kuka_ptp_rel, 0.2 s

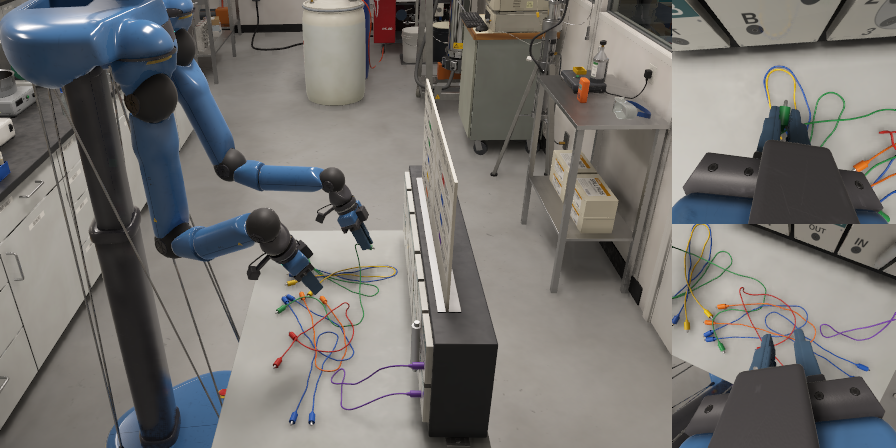R joints 39 -6 126 27 -104 -54, 407 -353 221, 45 21 -87, 42 -91 0, 28. L joints -24 15 80 -4 -69 2, 585 7 103, 42 -12 -90, -37 -93 -5, 14. Torso joints 831. Base. Camera 366 -1627 1094, 7 87 -49, 100 -9 -3

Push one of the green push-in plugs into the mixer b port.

R: PTP_REL {A1 0.05, A2 0.03, A3 -0.06, A4 0.02, A5 0.00, A6 -0.04}
L: PTP_REL {A1 2.39, A2 4.85, A3 -8.86, A4 -2.58, A5 6.94, A6 9.37}
L: GRIP(0.0)
